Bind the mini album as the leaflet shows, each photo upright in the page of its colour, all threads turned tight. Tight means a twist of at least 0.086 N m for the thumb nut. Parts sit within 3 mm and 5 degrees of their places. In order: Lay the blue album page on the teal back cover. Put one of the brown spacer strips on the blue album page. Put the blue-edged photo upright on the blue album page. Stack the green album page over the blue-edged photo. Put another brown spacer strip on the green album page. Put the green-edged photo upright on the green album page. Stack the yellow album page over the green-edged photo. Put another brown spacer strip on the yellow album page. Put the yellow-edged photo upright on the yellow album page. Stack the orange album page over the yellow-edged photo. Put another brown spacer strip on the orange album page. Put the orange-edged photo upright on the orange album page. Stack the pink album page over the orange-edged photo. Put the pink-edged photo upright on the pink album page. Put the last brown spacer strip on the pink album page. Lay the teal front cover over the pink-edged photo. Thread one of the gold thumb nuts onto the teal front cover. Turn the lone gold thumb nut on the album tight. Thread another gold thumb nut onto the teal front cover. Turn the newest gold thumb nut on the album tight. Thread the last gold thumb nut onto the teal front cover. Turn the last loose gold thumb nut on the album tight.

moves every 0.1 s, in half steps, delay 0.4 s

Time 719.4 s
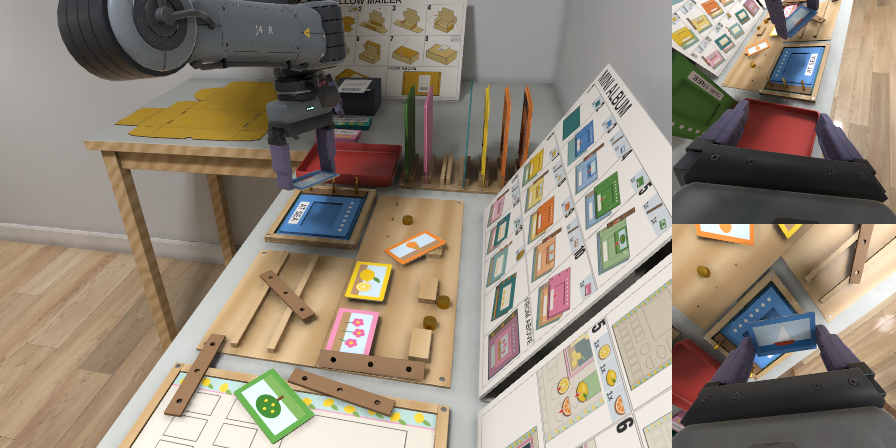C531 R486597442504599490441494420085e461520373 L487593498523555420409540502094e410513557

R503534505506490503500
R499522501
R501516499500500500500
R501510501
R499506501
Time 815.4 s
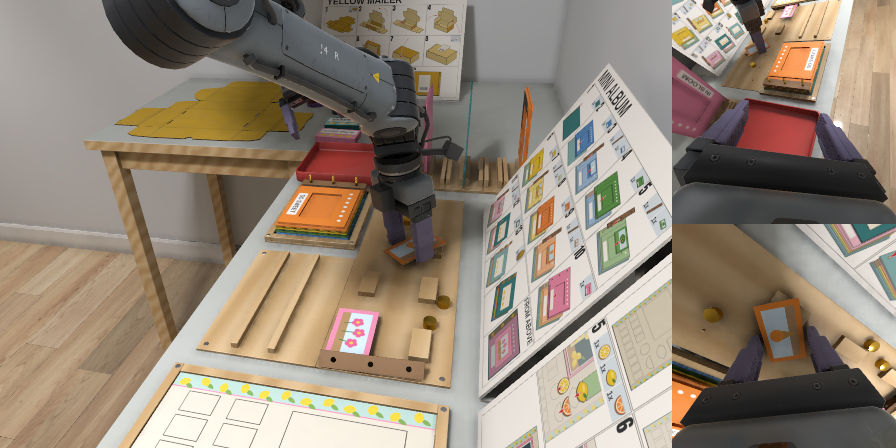C531 R525617417514599497548490413060e469514363 L488593498523555420409540502094e410513557

hold
R500500500500500500497
hold
hold
hold
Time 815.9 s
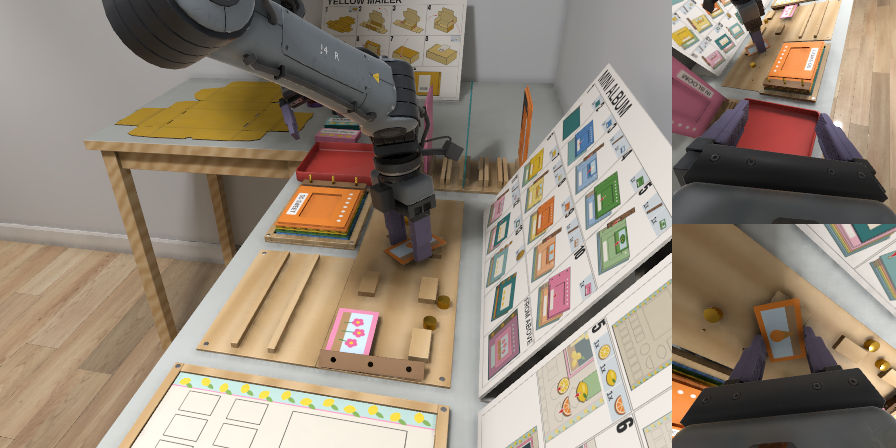C531 R525617417514599497548490413054e469514363 L487593498523555420409540502094e410513557

hold
R500486500
R499468501501500499500
R495452503501508499500e473500492
R486440509500520500500
R477430522503540500500
R472426528506558500500
R465432530506566503500
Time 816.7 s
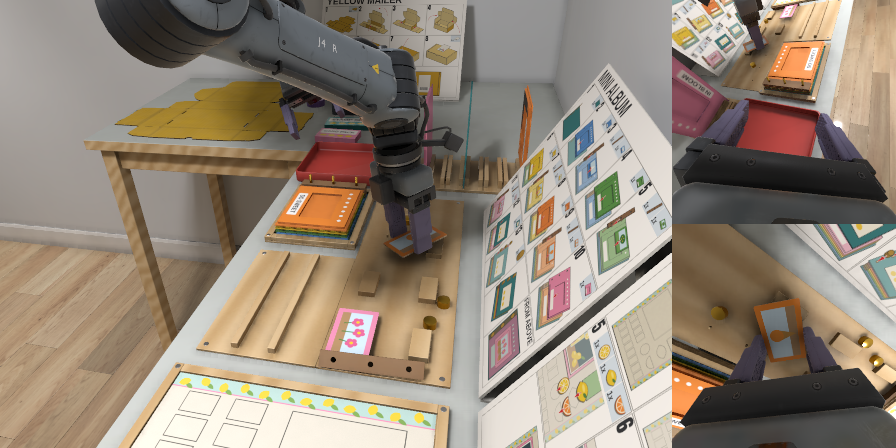C531 R525610417514599497546491412053e466514361 L488593498523555420409540502094e410513557

R463436532504568501500
R463444532504568501500
R465452530504568501500
R465464533504568501500
R464474535504566501500
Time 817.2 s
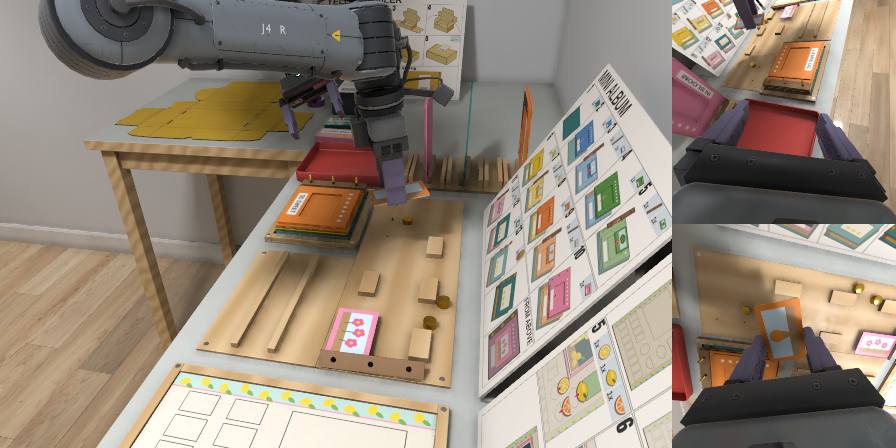C531 R516591425512599495497495400053e446520372 L487593498523555420409540502094e411513557

R465488533506566503500
R465500533506566503500
R465512533506566500500
R466524532506566500500
R466536532504566501500
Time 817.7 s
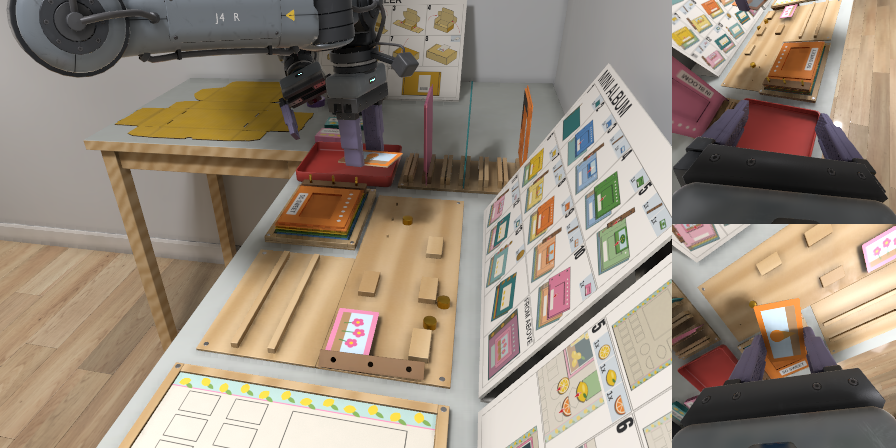C531 R507582433506600494437499422053e435520380 L488593498523555420409540502094e411513557

R466544534504566501500
R466552534506566500500
R465560533507566501500
R469562531507560501500
R473558527504550501500e489506528
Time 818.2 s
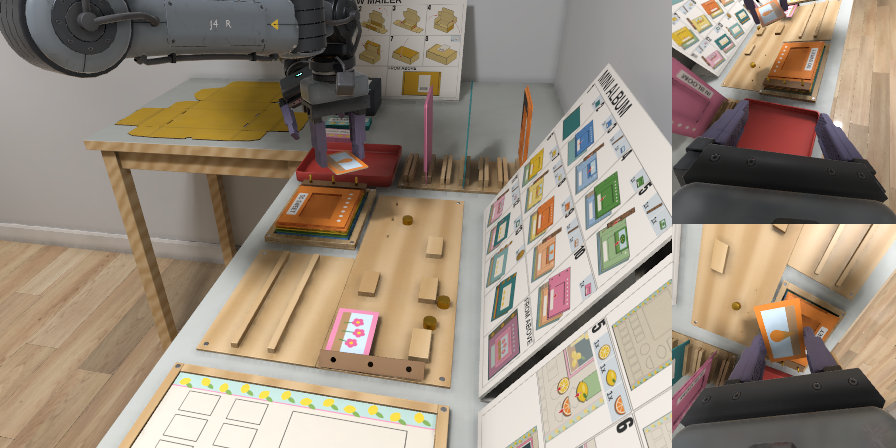C531 R496591443502600496402501481053e438520377 L488593498523555420409540502094e410513557

R485544514503530500500e491504525
R495532506e495502514
R500520500e500502508
R500514500500500500500
R500508500
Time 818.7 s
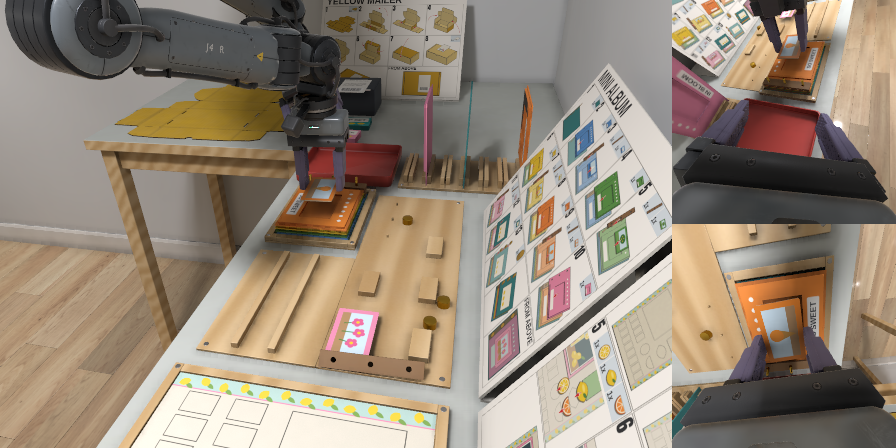C531 R489605450500600500403500524053e437521382 L487593498523555420409540502094e410513557

R500504500
R500502500
hold
hold
hold
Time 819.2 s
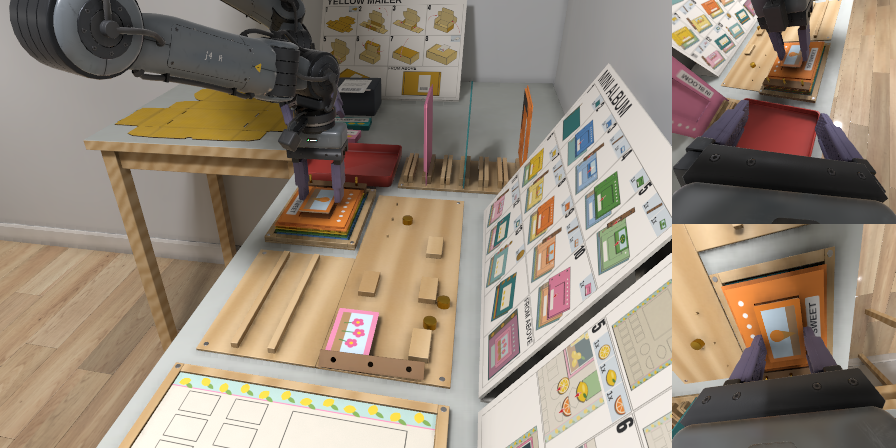C531 R489609450500600500403500525053e437521383 L488593498523555420409540502094e410513557

hold
R501502501
R501504501
R501506501501500501500
R500506500
R500506500
R500504500500500500509
hold
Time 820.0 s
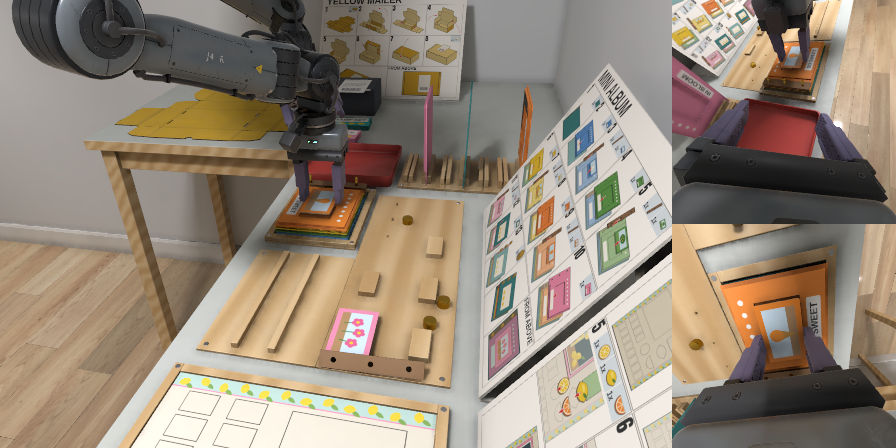C531 R490610450500600501403500524053e437522384 L488593498523555420409540502094e410513557

hold
hold
hold
hold
hold
hold
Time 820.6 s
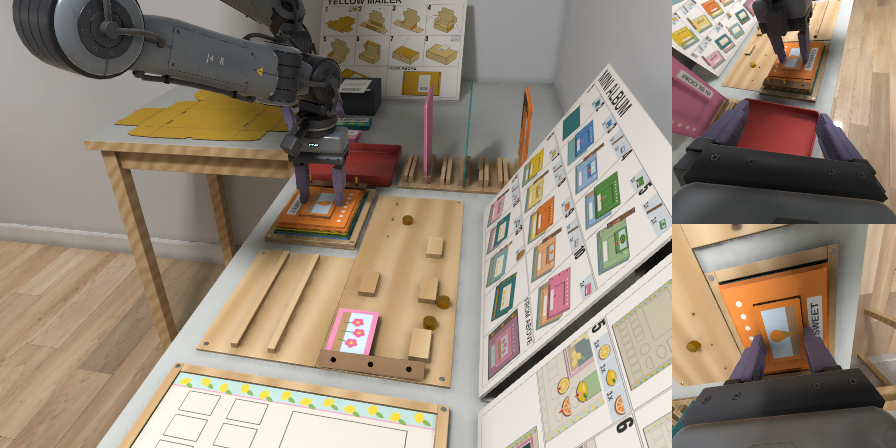C531 R490611450500600501403500524062e437522385 L487593498523555420409540502094e410513557

R500482500500498500500
R501462501499494499460
R513454509497476495460
R529458518497456492460
R541462523497444489500
R542466525498438487500
